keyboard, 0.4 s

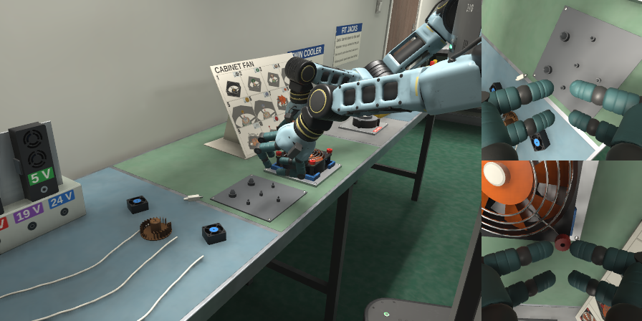R 181 409 1109, 7 99 13, -86 0 50, 14, tips 19 -15 109, 19 15 109, -19 14 109, -19 -14 109. L 71 362 813, -45 79 42, 85 52 -5, 14, tips 19 15 108, 19 -15 109, -19 -15 109, -19 15 109. Base. Camera 462, 0 39 92, 100 0 0

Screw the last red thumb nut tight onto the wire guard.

R> a17 q51 x1 middle 0 1 0 L> x1
